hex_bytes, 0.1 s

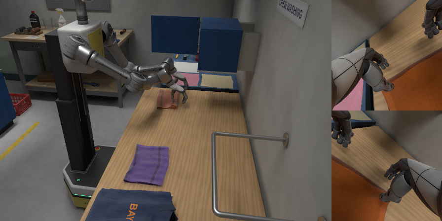R 100 899 1670, -2 100 0, 100 2 -7, 55, tips 13 16 134, 24 87 136, 6 86 135, -11 87 131. L 121 898 1858, -2 100 0, -99 -2 10, 55, tips 13 -16 135, 24 -87 136, 6 -86 136, -11 -86 132. Base. Camera 1749, 0 51 86, 100 -1 0

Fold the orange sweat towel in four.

8057427C87B97FE8008547FE80C8008008008008008008008007EE8008048C17C48487FE80085E800800800800800800800800800800800800800800800
